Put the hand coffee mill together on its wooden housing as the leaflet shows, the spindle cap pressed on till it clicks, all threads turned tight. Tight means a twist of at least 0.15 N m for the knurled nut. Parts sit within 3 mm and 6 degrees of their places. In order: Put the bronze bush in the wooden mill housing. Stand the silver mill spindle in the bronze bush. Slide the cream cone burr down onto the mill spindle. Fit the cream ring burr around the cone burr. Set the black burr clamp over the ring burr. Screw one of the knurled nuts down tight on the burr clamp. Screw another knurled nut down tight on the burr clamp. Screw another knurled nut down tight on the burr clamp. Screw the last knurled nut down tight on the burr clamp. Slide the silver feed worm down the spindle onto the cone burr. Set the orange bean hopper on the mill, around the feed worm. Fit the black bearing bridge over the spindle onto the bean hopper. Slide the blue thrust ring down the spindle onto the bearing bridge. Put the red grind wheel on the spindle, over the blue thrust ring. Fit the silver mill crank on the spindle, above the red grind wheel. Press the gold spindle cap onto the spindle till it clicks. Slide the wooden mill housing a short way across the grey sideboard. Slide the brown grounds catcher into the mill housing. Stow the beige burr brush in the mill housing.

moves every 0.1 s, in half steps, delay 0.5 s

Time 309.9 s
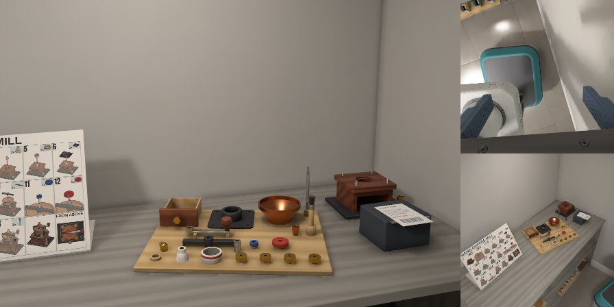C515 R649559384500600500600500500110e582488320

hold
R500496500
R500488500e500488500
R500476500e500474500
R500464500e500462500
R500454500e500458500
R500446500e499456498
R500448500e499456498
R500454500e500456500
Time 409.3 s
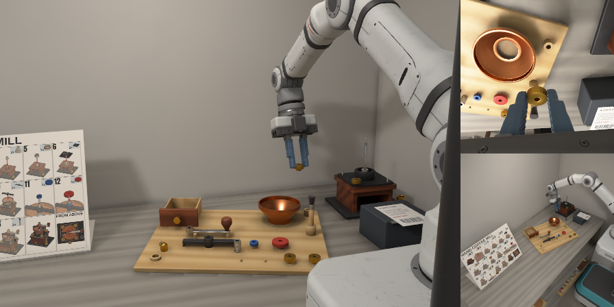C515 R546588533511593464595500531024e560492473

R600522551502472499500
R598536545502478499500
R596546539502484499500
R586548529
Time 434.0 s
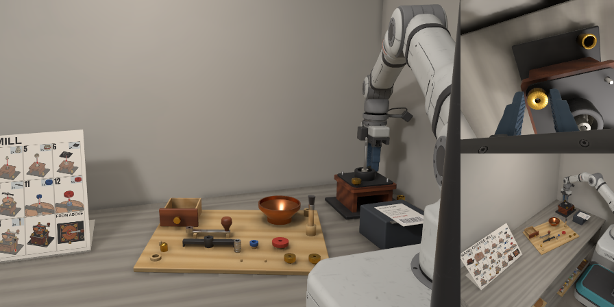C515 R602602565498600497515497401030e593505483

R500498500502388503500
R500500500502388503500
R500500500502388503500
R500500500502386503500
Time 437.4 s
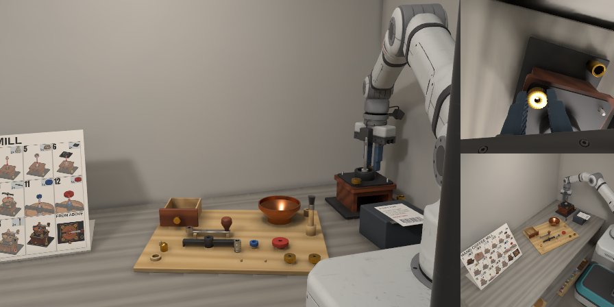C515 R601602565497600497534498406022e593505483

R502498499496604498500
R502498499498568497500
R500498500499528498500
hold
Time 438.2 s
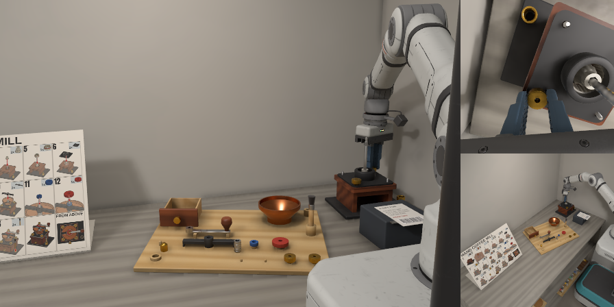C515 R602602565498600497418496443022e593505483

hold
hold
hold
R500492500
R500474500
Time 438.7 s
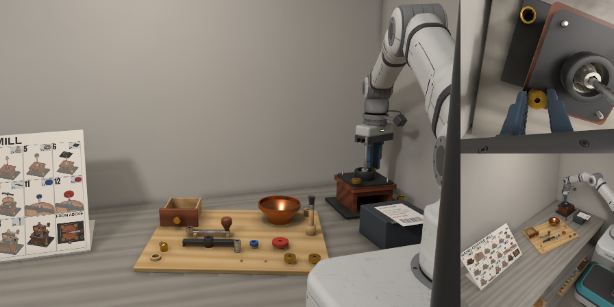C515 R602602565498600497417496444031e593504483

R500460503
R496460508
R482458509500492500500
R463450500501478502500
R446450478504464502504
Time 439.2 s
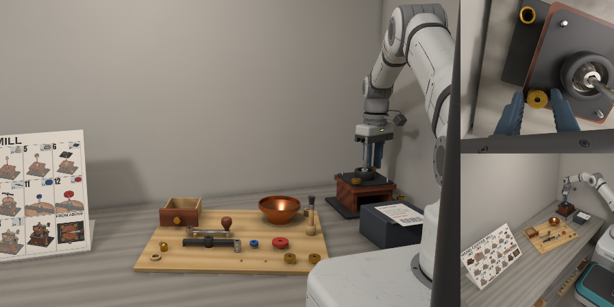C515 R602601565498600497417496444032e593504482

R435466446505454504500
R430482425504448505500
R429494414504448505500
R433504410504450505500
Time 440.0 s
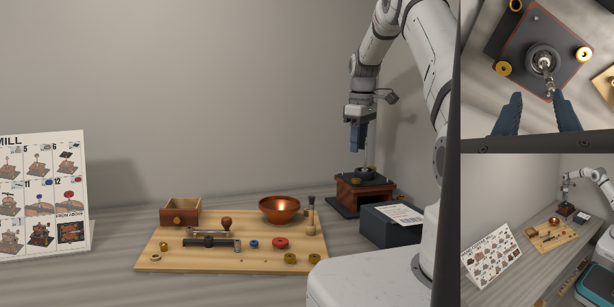C515 R587586557496600499440497420036e586487473

R441514407500452507500
R440514405499452506500
R440516405499452506500
R440516405499454506500
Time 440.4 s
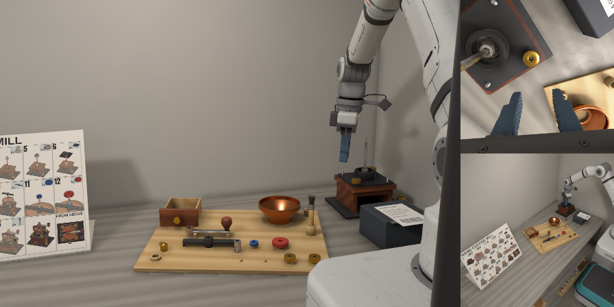C515 R573587538493600500474498403036e580474462

R441516407499454506500
R440516405498452507500
R441518404496452505500
R443522406496454505500
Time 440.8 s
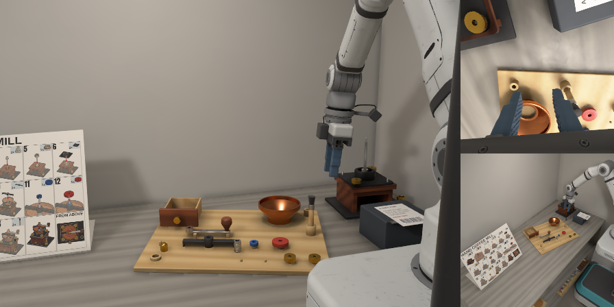C515 R560590518489599498510499400036e574466453

R442528408496454505500
R447540415496456505500
R454554425496462505500
R467556445497472502500
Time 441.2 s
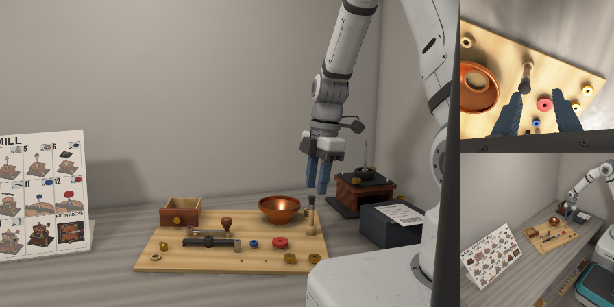C515 R547594498487599493543499410036e569462446

R482550469497486502500
R493534488498494501500
hold
R500502500
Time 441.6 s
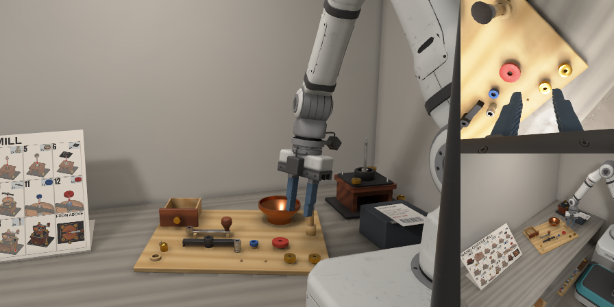C515 R535600478487598487571500430036e561462443

hold
hold
R500512500
R499526498
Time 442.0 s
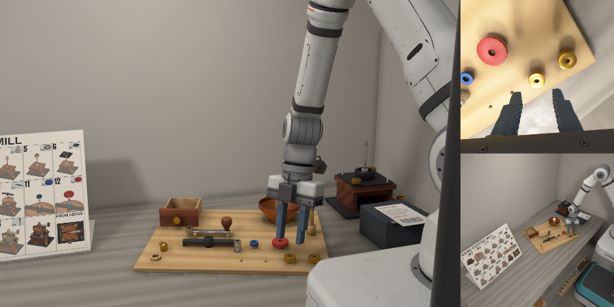C515 R531611470488598483580500440036e553467448

R499538498
R499540498
R500532497
R502522499
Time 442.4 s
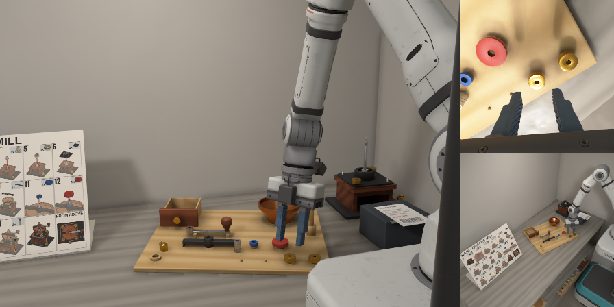C515 R531611471488598483580500440036e553467448

hold
hold
R500500500
R500500500500500500478
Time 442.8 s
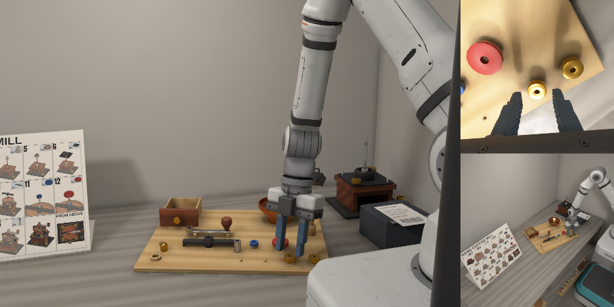C515 R530619470488598483580500440036e550474454

hold
hold
hold
hold
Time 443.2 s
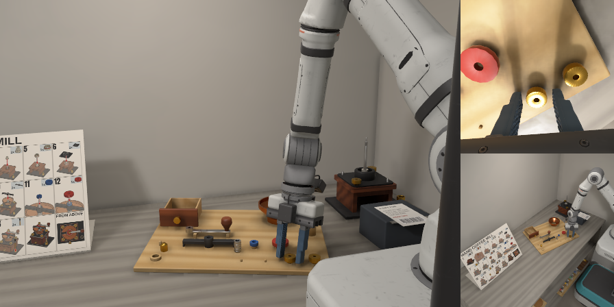C515 R531621470488598483580500440036e550474455

hold
hold
hold
R500480500
R505456504500498500500
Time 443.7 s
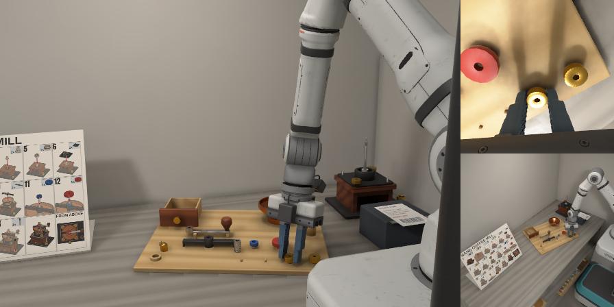C515 R531621470488598483580500440024e550475455

R524438522500490500500
R547432543500482500500
R564440562500474500500
R574454570500470500500
R578466575499466498500
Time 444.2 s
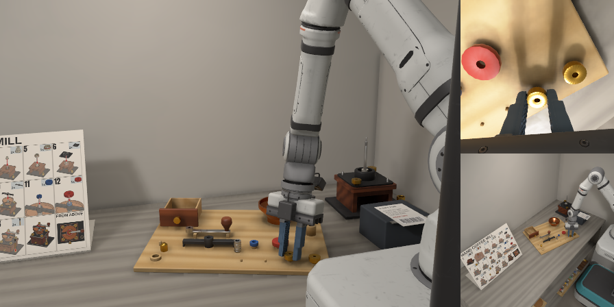C515 R531617471488598483580500441023e552471452

R580472578500466497500
R581476579500466497500
R582476577502466499500
R580476578500466500500
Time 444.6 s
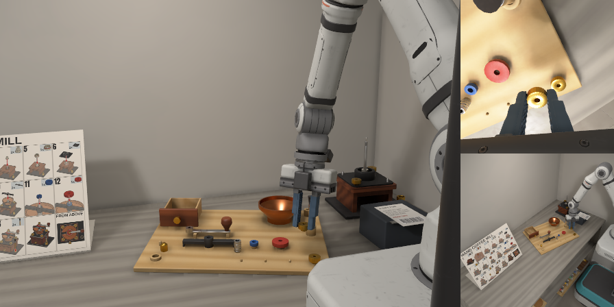C515 R541605480490598482588501453023e560466449

R580474578500466500500
R580476578500464497500
R580476578500464497500
R580476578502466499500
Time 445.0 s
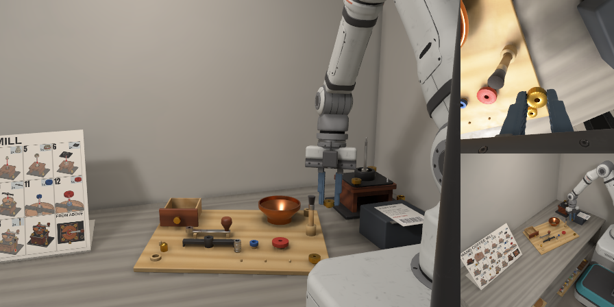C515 R558599496495598480597500476023e570467453

R581476579500466500500
R580474578500466500500
R580476578502466499500
R578482575502468499500
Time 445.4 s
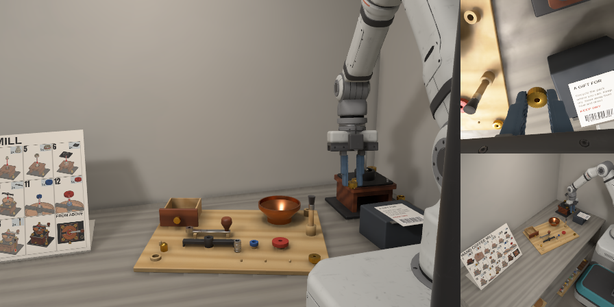C515 R575594513500598479600500501023e578470458

R571496569502470499500
R548522549502478499500
R526544525502488499500
R510550510
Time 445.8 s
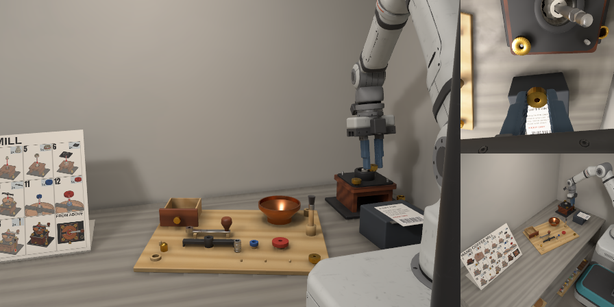C515 R595588531506598480596501529023e587478466

R502544503
R500526500500500500500
hold
hold
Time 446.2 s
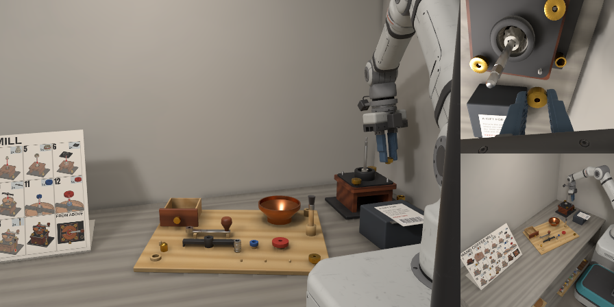C515 R605590541509598481590501544023e591485472

hold
R497504500
R497510500
R499512498
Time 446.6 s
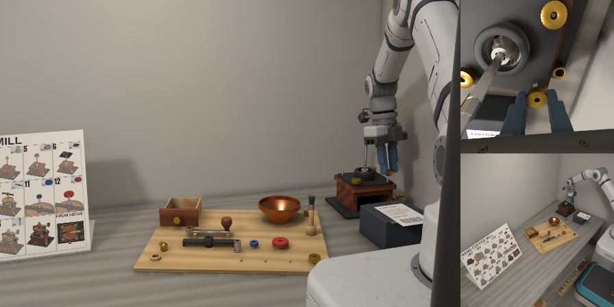C515 R606598542509598481589500545023e591490475

R499512498
R500510500
R500510500
R500506500
hold
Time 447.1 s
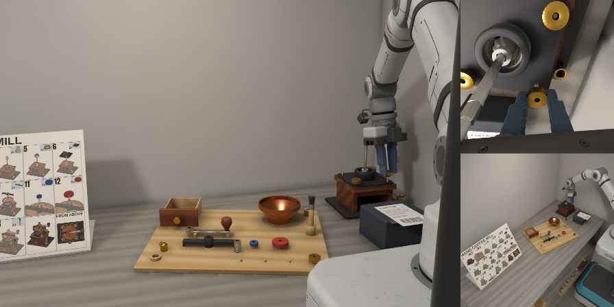C515 R606599542509598481589500545023e591491475

hold
R499500498502500499490
R499502498502500499510
R499502498500500500508
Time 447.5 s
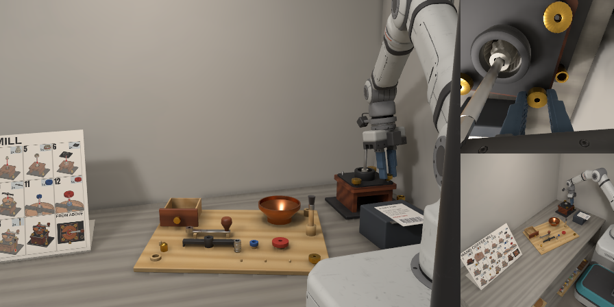C515 R606601542509598481589500545023e591492476

hold
hold
hold
R501498502507500502500
